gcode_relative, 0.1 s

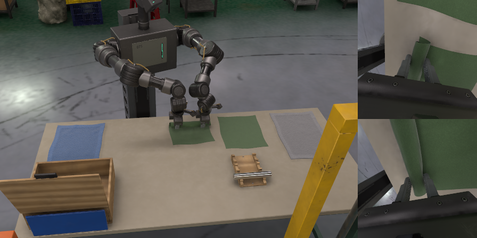R 505 1 25, -30 11 -95, 89 -32 -32, 31. L 555 136 25, -31 12 -95, 89 -32 -33, 31. Base. Camera 1833 -647 1259, -70 35 -63, 43 90 1

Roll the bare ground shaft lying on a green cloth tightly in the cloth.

T1 G91 G1 X-0.7 Y0.0 Z0.2 A0.0 B0.0 C0.0 S21.2
T2 G91 G1 X-1.1 Y0.3 Z0.2 A0.0 B0.0 C0.0 S21.1
